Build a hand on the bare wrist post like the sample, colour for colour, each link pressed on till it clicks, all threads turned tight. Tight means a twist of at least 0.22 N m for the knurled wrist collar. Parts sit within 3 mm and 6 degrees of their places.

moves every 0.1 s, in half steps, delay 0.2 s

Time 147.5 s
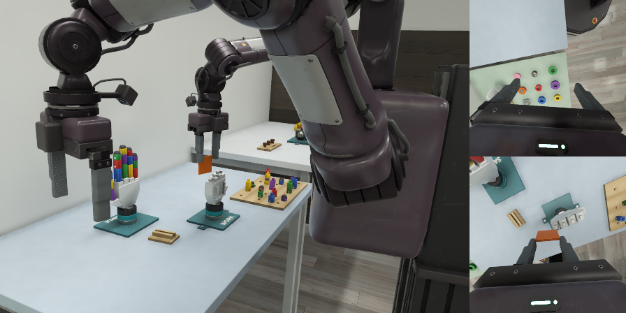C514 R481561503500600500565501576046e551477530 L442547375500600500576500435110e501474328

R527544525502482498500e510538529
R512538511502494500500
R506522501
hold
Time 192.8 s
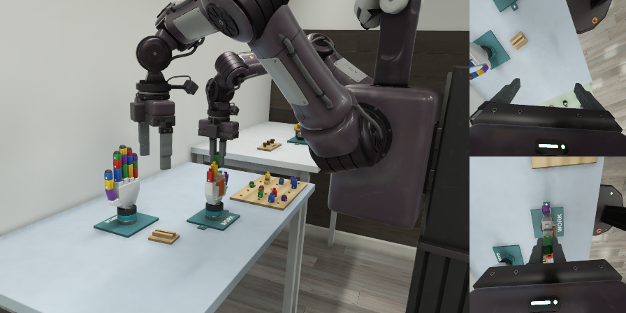C514 R485569518500600500591500458016e557484540 L455547440500600500554500416110e499474379

hold
hold
R504506501
R504514499
R502514500
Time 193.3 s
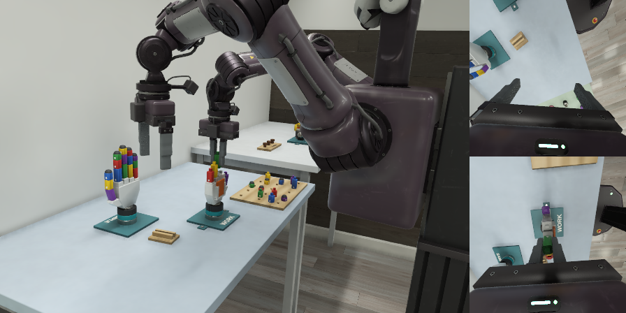C514 R486569518500600500591500458016e557484540 L455547440500600500554500416110e499474379

R502510500
R504510501
R504510499
hold
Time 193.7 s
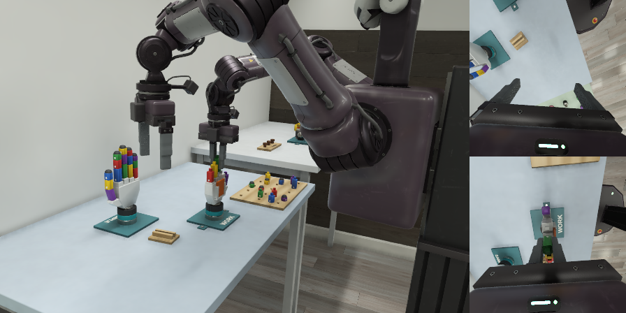C514 R485572518500600500591500458016e556485541 L455547440500600500554500416110e499474379

R504510501
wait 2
R504506501
R506502501
R504502499
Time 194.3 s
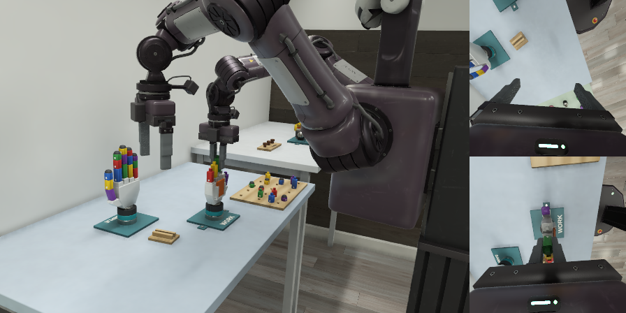C514 R486572518500600500591500458016e556485541 L455547440500600500554500416110e499474379

hold
R502496498
hold
R500498500
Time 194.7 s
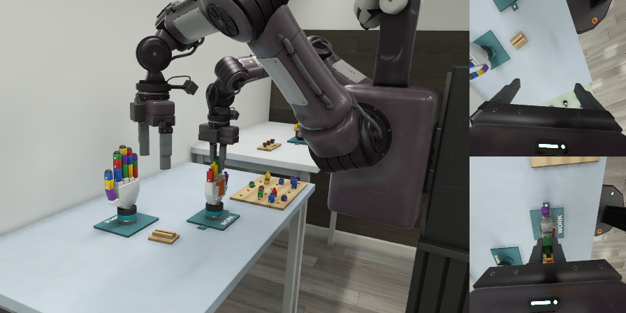C514 R486572518500600500591500458016e556486541 L455547440500600500554500416110e499474379

R502498502
hold
R503498503
hold
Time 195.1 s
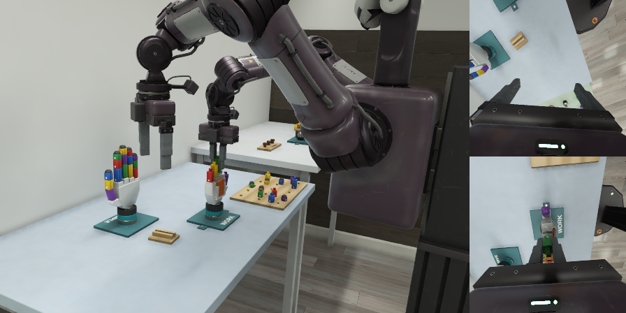C514 R486572518500600500591500458016e556486541 L455547440500600500554500416110e499474379

R504500501
R504502499e497498493
R502506498
hold
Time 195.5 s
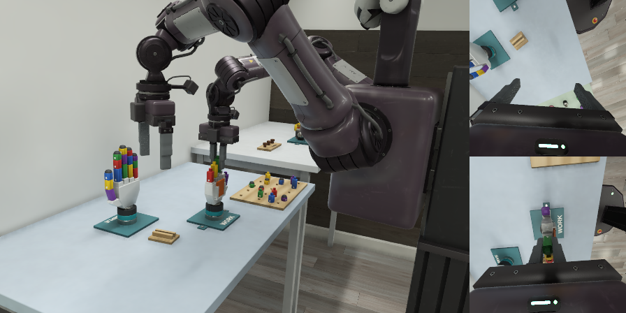C514 R486572518500600500591500458016e556486541 L455547440500600500554500416110e499474379

hold
hold
R504510501
R502520500
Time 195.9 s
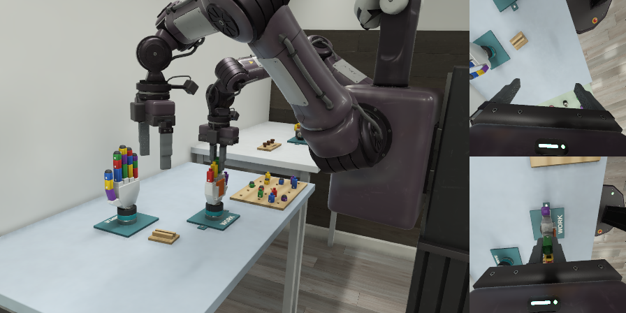C514 R486573518500600500591500458016e556485540 L455547440500600500554500416110e499474379

R502524500
R502530500
R504532501
R502530500
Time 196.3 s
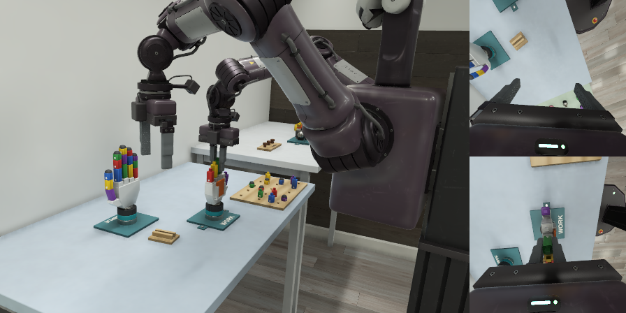C514 R486573518499600500591501458016e556486541 L456547440500600500554500416110e499474379

hold
hold
R502514500500500500511
R502502500
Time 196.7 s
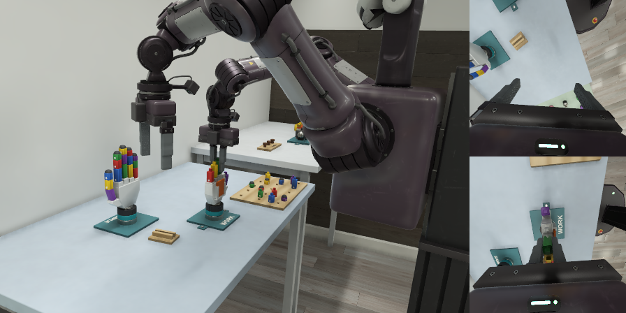C514 R486574518500600500591500458016e555486541 L455547440500600500554500416110e498474379

R502500500
hold
hold
R504498499
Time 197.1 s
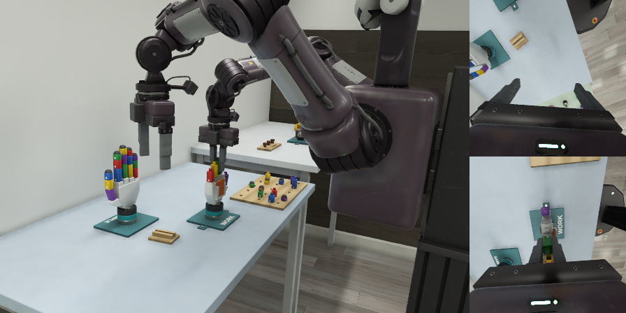C514 R485574518500600500591500458021e556486541 L455548440500600500554500416110e499474379

hold
hold
hold
hold
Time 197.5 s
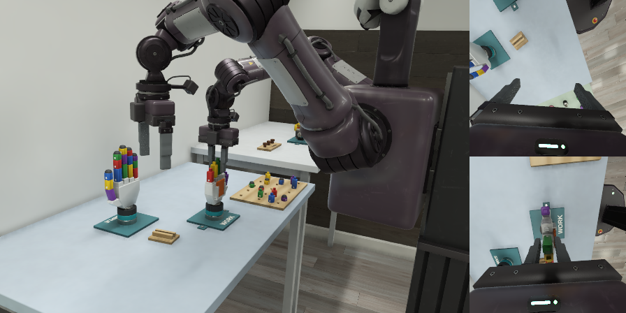C514 R486574518500600500591500458027e556486541 L455547440500600500554500416110e499474379

R504478501
R505452503
R517432514e526458485
R530424529e541446489
R551438548e555458512
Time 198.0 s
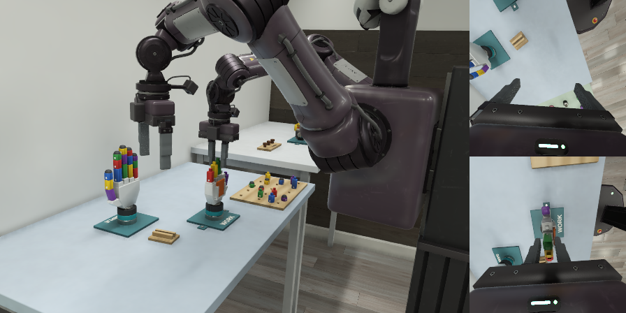C514 R486569518500600500591500458027e557484540 L455547440500600500554500416110e499474379

R565462564e562478535
R573488574e565492546
R575506575500498500500e567502548
R576520573e565510548
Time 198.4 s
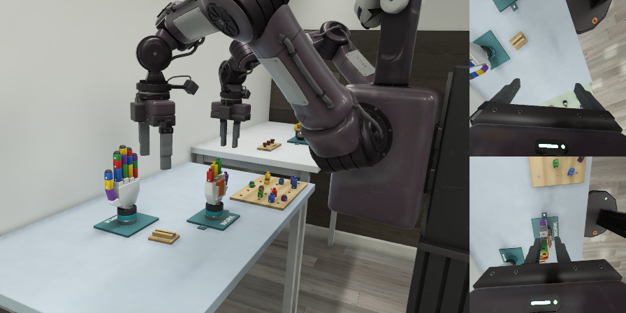C514 R495556528500600500591500458027e570474543 L455547440500600500554500416110e499474379

R574528572e562514545
R574534572e561518540
R572536570
R570540569
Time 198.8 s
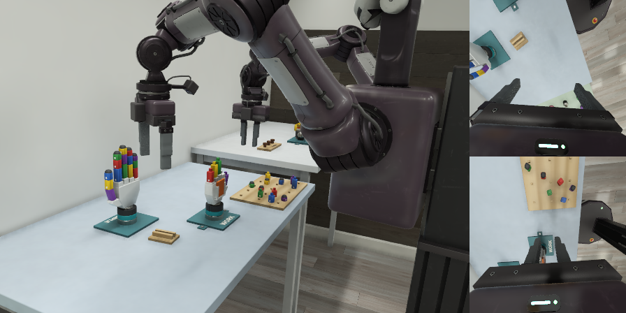C514 R511559544499600500591501459027e586476555 L455547440500600500554500416110e499474379

R568542569
R569546567500498498500
R569548567
R569548567
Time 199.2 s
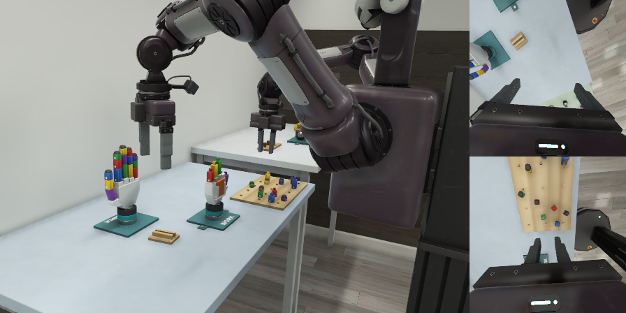C514 R526568560499600500591501459027e600482563 L455547440500600500554500416110e499474379

R567550565
R565552564e552562524
R565552564e552568522
R564552562502500500500e548564515
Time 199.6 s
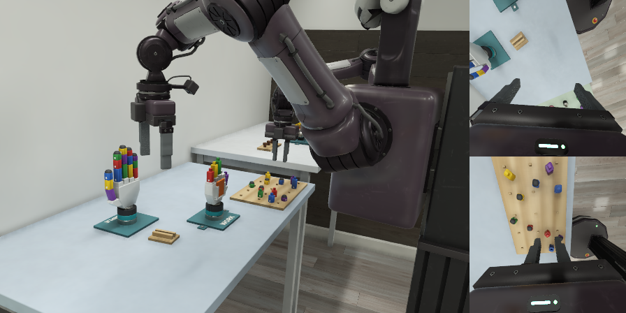C514 R541580575500600499591500460027e613491568 L455547440500600500554500416110e499474379

R557550558502498500500e541562511
R546538543e529550507
R531524527e514528503
R516510512
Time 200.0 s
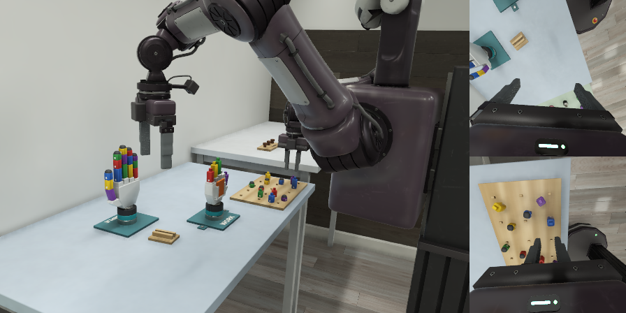C514 R554591589500600500592500460027e625506572 L455547441500600500554500416110e499474379

R504502501
hold
hold
hold
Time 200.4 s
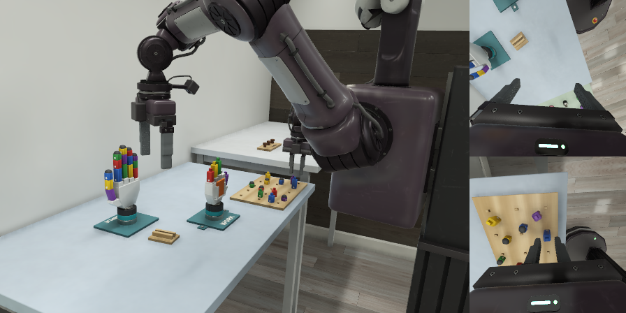C514 R559595593500600500592500461027e628511572 L455547441500600500554500416110e499474379

hold
R501498496
R499496496
hold
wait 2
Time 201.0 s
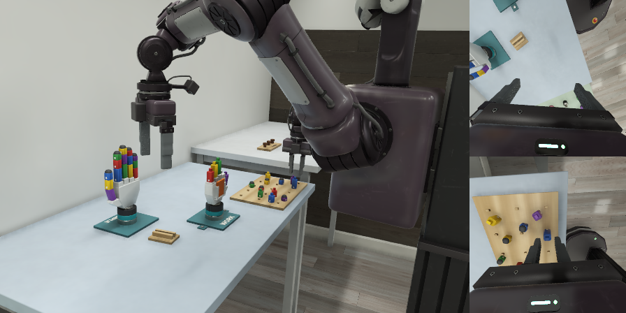C514 R558595593500600500592500460027e627510572 L455547441500600500554500416110e499474379

R501518496500504500500
R501538496500506500500e490518506
R500550498500504500500e488524508
R500550498500502500473e492522506
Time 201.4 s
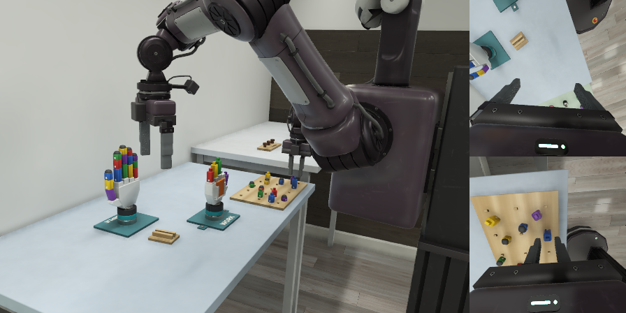C514 R558598592500600500591500459027e627511572 L455547441500600500554500416110e499474379

R502536498
R502518498
R500506498
hold
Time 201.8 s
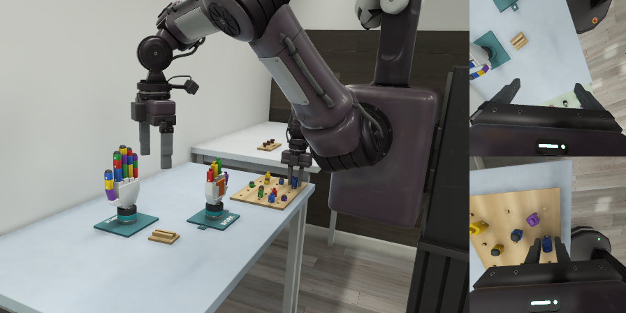C514 R558607593500600500591500457020e626515574 L455547441500600500554500416110e499474379

hold
hold
hold
R499480496
R496458491
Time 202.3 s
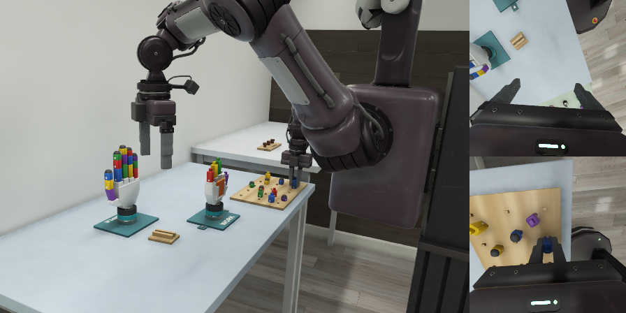C514 R558607593500600500591500457016e626516574 L455547441500600500554500416110e499474379

R479436477
R462426459
R449430445
R440442439e446458502
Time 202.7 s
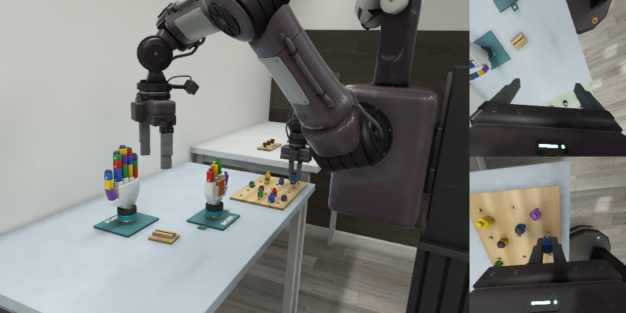C514 R556599591500600500590500457016e626514573 L455547441500600500554500416110e499474379

R435450434e439452498
R434456432e436442492
R432460429e429442486
R432464429e426446481
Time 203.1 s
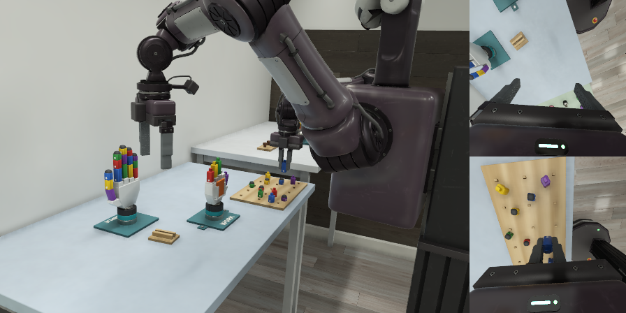C514 R543586578500600500591500458016e615505573 L455547441500600500554500416110e499474379

R432468429e425454477
R430470431e425464477
R428472428e423464468
R430474429e423462460
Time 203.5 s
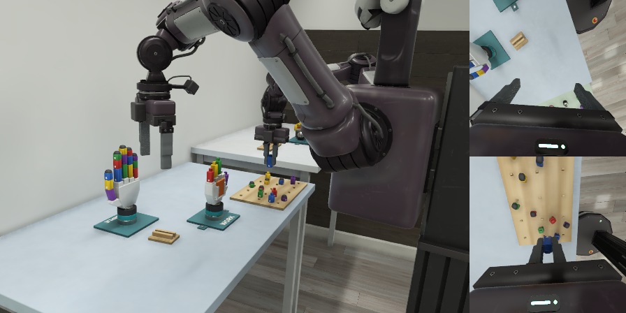C514 R528578562501600500590500457016e600493569 L455547440500600500554500416110e499474379

R430476429e423472458
R428478428e423484460
R428482428e422490456
R430484429
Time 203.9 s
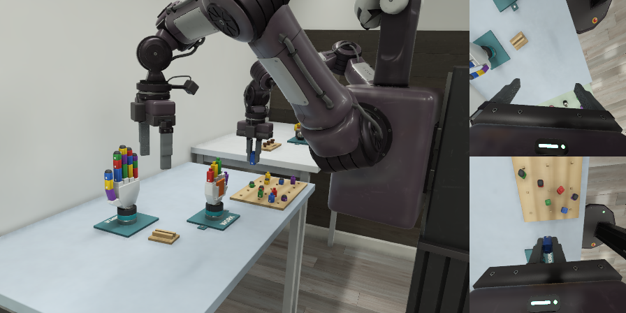C514 R512573547501600500590500457016e583486561 L455547440500600500554500416110e499474379

R432486429
R437490434e437488436
R452498450e453490446
R470502469e468500468
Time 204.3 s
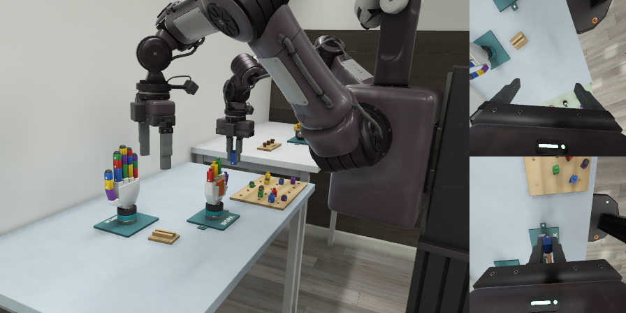C514 R496569530501600500591500458016e566484550 L455547440500600500554500416110e499474379

R489504487
hold
hold
hold
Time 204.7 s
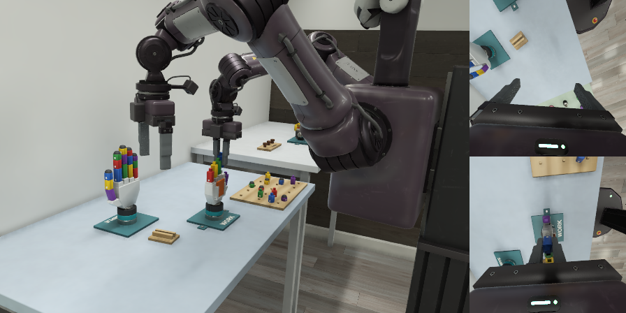C514 R488570522500600500591500458016e559483542 L455547440500600500554500416110e499473379

hold
hold
hold
R505500503
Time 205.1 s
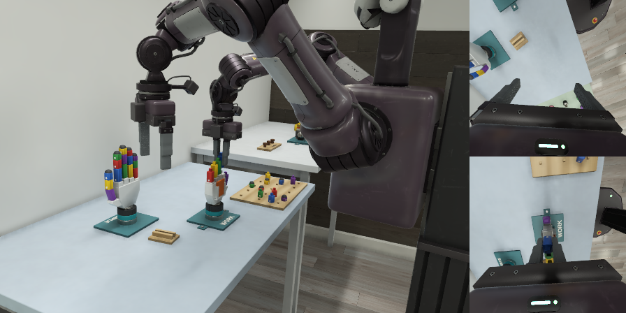C514 R488570523500600500591500458016e559483542 L455547440500600500554500416110e499474379

hold
hold
hold
R502506500
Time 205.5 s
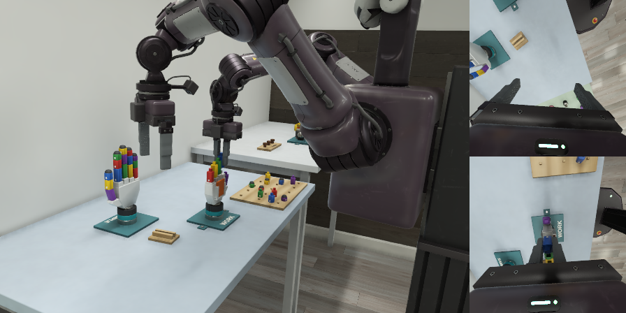C514 R488570523500600500591500458016e560483543 L455547440500600500554500416110e499474379

R502514500
R502514500
R504510501
R504508501
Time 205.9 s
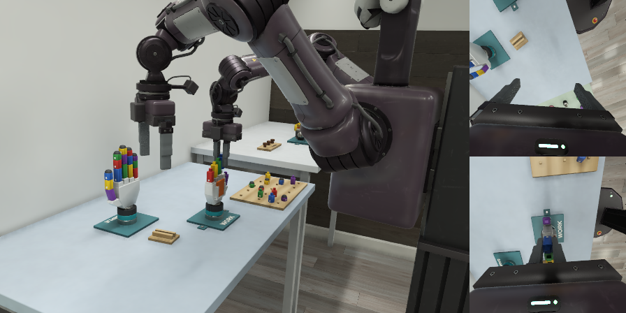C514 R488571523500600500591500458016e559483543 L455547440500600500554500416110e499474379

R504508501
R502508500
R502502500
hold
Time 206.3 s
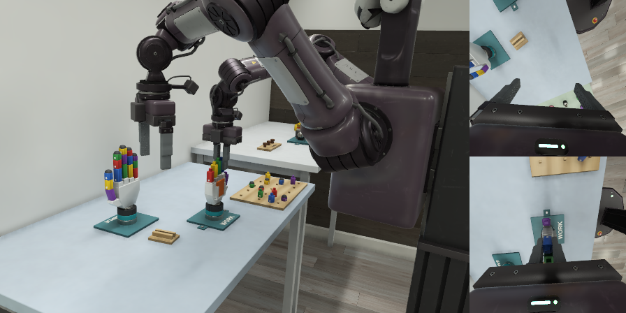C514 R488574523500600500591500458016e559485543 L455547440500600500554500416110e499474379

hold
R504508501
R504518501
R504524501
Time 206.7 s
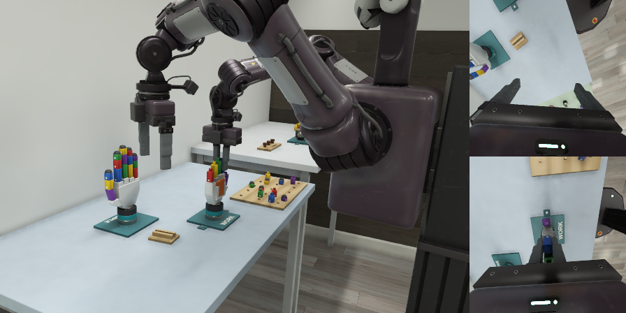C514 R488574523500600500591500458016e559485543 L455547440500600500554500416110e499474379

R504530501
R502530500500498500500
hold
hold
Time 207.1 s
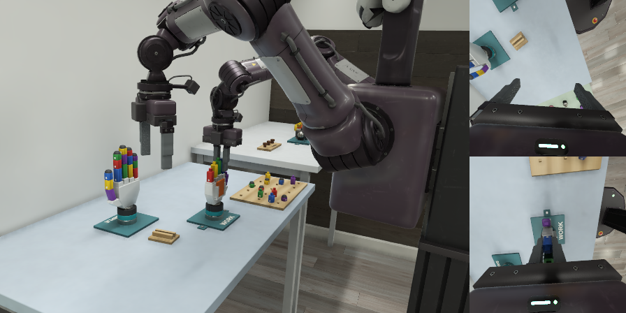C514 R488575523500600500590500457016e558485544 L455547440500600500554500416110e498473379

R502516500500498500511
R502502500
R502500500
hold
